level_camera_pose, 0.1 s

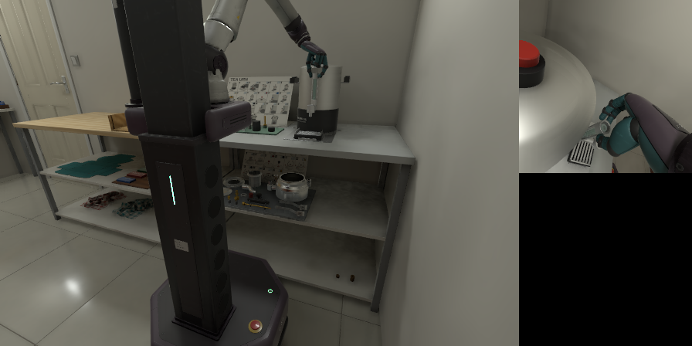R 248 -6 1147, 0 100 0, 87 0 -50, 24, tips 13 27 124, 24 66 125, 6 65 124, -10 41 59, -22 41 54. Base. Camera 1044, -1 37 93, 100 2 0
R562499537500600500587500450024t500500500i500500500m500500500r500500500l500500500 B500500500

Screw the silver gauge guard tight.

R562498537500600500599500511023t500501500
